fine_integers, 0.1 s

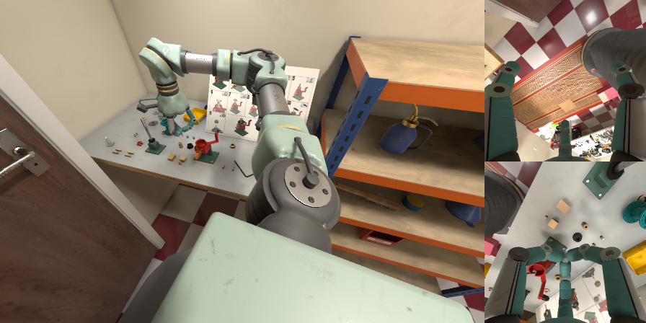R 449 -491 109, 1 0 -100, 24 -97 0, 5, tips 0 -11 132, 10 5 132, -9 5 132. L 326 355 243, 0 0 -100, 0 -100 0, 142, tips 0 82 147, 71 -41 147, -71 -41 147. Base. Head -68 46. Camera 54 -90 502, 26 -64 -73, -93 -37 0
44860,-49125,10945,31147,3756,74,501,0,-1053,13157,954,515,13212,-873,518,13212,32634,35502,24297,-31383,16,-40,14210,0,8199,14658,7108,-4106,14653,-7108,-4104,14654,0,0,0,-11918,8004

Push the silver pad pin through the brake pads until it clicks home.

39041,-46548,12337,31379,2055,-42,0,0,-695,12938,289,179,12757,-195,188,12723,32637,35528,24289,-31376,11,-24,14210,0,8199,14658,7108,-4106,14653,-7108,-4104,14654,1,2,1,-11904,8003
